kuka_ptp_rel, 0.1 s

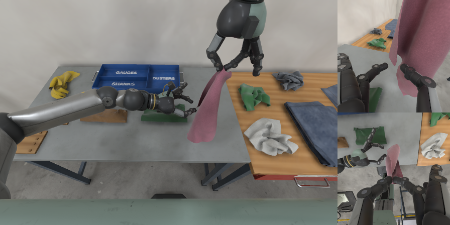R joints 150 27 -120 109 -76 50 -106, 449 -147 427, -1 -1 -100, 0 -100 1, 0, tips 0 -11 143, 23 88 141, 0 5 144, -23 78 145. L joints 58 43 -77 114 -23 1 153, 490 -90 205, 16 -93 -34, -98 -18 1, 27, tips 0 24 145, 23 -100 132, 0 -21 146, -23 -102 130. Torso joints 808. Base. Head 0 54. Camera 128 0 665, 58 0 -81, 0 -100 0

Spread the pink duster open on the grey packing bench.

L: PTP_REL {A1 -0.12, A2 -0.89, A3 -0.09, A4 -0.52, A5 0.04, A6 -0.43, A7 -0.17}
L: GRIP(13.0)
L: SET_thumb({thumb_x 0.0, thumb_y -4.2, thumb_z -1.6})
L: SET_index({index_x 0.0, index_y 3.7, index_z 2.5})
L: SET_middle({middle_x 0.0, middle_y 5.8, middle_z -1.8})
L: SET_ring({ring_x 0.0, ring_y 3.0, ring_z 2.6})
